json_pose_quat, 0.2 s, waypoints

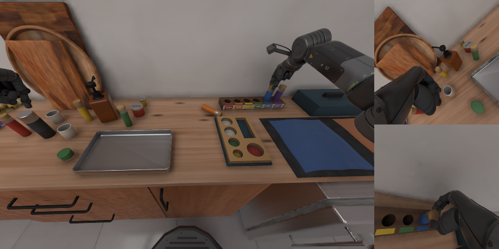R 712 -422 117, 0 0 -100, 91 -41 0, 22, tips 15 27 124, 23 65 125, 7 64 125, -10 43 56, -22 42 51. L 448 479 193, 0 0 -100, -100 9 0, 0, tips 21 -44 80, 17 -48 125, 6 -44 75, -10 -40 66, -22 -39 60. Base. Head 0 37. Camera 145 1 412, 71 0 -70, 0 -100 0
{"right": {"position": [0.712, -0.422, 0.117], "rotation": [0.002, -0.840, -0.543, -0.001], "gripper": 0.022, "thumb": [0.015, 0.027, 0.124], "index": [0.023, 0.065, 0.125], "middle": [0.007, 0.064, 0.125], "ring": [-0.010, 0.043, 0.056], "little": [-0.022, 0.042, 0.051]}, "left": {"position": [0.448, 0.479, 0.193], "rotation": [0.002, 0.676, -0.737, -0.002], "gripper": 0.000, "thumb": [0.021, -0.044, 0.080], "index": [0.017, -0.048, 0.125], "middle": [0.006, -0.044, 0.075], "ring": [-0.010, -0.040, 0.066], "little": [-0.022, -0.039, 0.060]}, "base": [0.000, 0.000, 0.000], "head": [0.000, 0.650]}

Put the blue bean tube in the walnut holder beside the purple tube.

{"right": {"position": [0.712, -0.423, 0.117], "rotation": [0.003, -0.840, -0.543, 0.000], "gripper": 0.025, "thumb": [0.015, 0.025, 0.124], "index": [0.023, 0.067, 0.126], "middle": [0.007, 0.066, 0.125], "ring": [-0.010, 0.044, 0.055]}, "left": {"index": [0.018, -0.047, 0.124], "little": [-0.023, -0.038, 0.060]}, "base": [0.000, 0.000, -0.001]}
